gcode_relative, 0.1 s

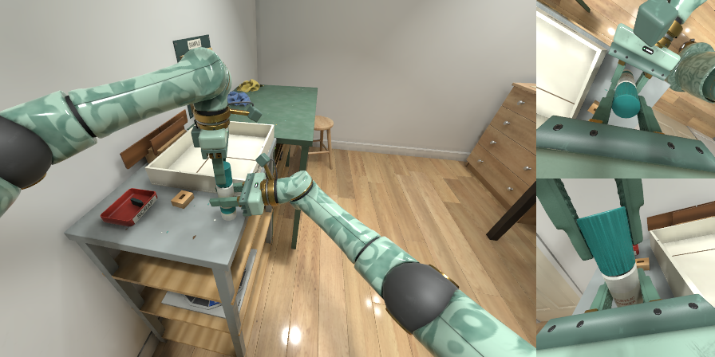R 617 193 72, -2 98 -19, 100 2 0, 39. L 617 175 145, 1 0 -100, -97 -23 -1, 38. Base. Camera 218 12 443, 79 11 -60, 13 -99 0

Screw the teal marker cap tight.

T1 G91 G1 X0.0 Y0.0 Z0.0 A0.0 B0.0 C0.0 S23.8
T2 G91 G1 X0.1 Y0.0 Z0.0 A-0.1 B0.3 C-12.3 S24.2
